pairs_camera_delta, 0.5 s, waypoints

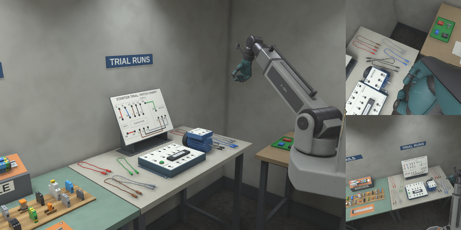R 344 -197 1557, -68 73 -1, 49 47 74, 1, tips 18 33 104, 18 62 105, 7 36 87, -9 32 78, -18 32 70. Base. Camera 667, -1 -97 -26

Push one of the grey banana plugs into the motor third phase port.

position x=-2 y=+1 z=+8 rotation rx=-0.4 ry=+0.0 rz=-0.1 grip=-1 thumb thumb_x=+0 thumb_y=+0 thumb_z=+0 index index_x=+0 index_y=+0 index_z=+0 middle middle_x=-1 middle_y=+0 middle_z=+0 ring ring_x=+0 ring_y=-1 ring_z=-1 little little_x=+1 little_y=+0 little_z=+0 | base forward=+47 left=-58 turn_left=+0.0
